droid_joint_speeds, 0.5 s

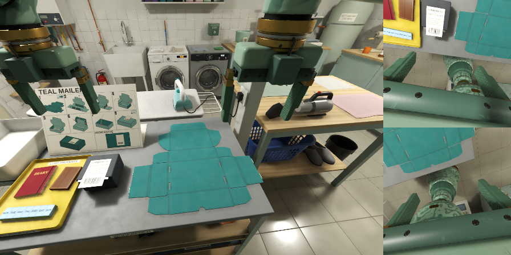R joints 133 36 -95 107 -98 120 -149, 388 -140 380, 0 0 -100, 0 -100 0, 110. L joints 138 47 -111 98 160 -120 88, 448 261 366, 0 0 -100, 0 -100 0, 110. Torso joints 357. Base. Head -2 39. Camera 145 -5 545, 78 -3 -63, -4 -100 0

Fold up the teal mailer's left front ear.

[0.00, 0.00, 0.00, 0.00, 0.00, 0.00, 0.00, 0.00, 0.00, 0.00, 0.00, 0.00, 0.00, 0.00, 0.00, 0.00, 0.000, 0.045, -0.147, 0.147, 0.00, 0.00]
